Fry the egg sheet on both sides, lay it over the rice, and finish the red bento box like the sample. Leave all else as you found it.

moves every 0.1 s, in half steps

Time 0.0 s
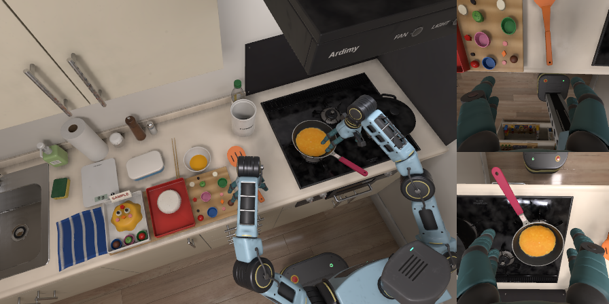C563 R596746383500600500405500468112t519434631i519566631m481566631r481434631e639719325 L502748333500600500595500532112t519566631i519434631m481434631r481566631e503713259

R502500496 L503498498
hold
Re504496502 L503500498
R503502498
Re517478504 Le496488500
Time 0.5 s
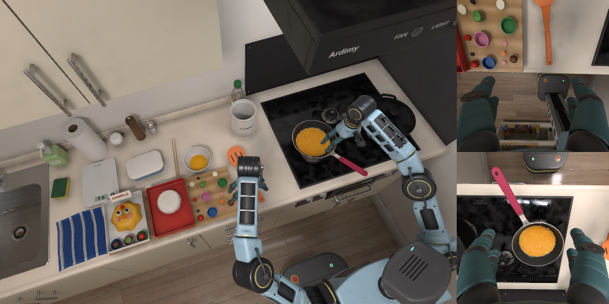C563 R596746383500600500405500468112t519434631i519566631m481566631r481434631e640718326 L502748333500600500595500532112t519566631i519434631m481434631r481566631e503713259

Re521472504 Le493484500
Re525462503 Le490478499
Re525462506 L501500497e490478499
Re523460507 Le489474497
Re523458507 Le489470497
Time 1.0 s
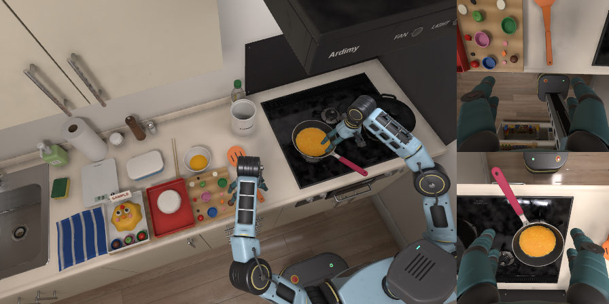C563 R596746383500600500405500468112t519434631i519566631m481566631r481434631e645710326 L502748333500600500595500532112t519566631i519434631m481434631r481566631e501708258

R503500498e521456508 L503500498e489468497
Re520456509 Le487466498
Re517454508 Le488464500
Re515454509 Le488462500
Re513454511 Le488462500
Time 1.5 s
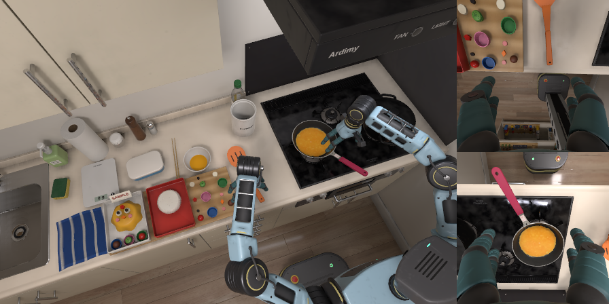C563 R596746382500600500405500468112t519434631i519566631m481566631r481434631e650700328 L502748333500600500595500532112t519566631i519434631m481434631r481566631e498701257

Re511456510 Le489462502
Re511458510 Le490462504
Re509460511 Le490462504
Re506460510 L502498499e491462505
Re504460510 Le491464505
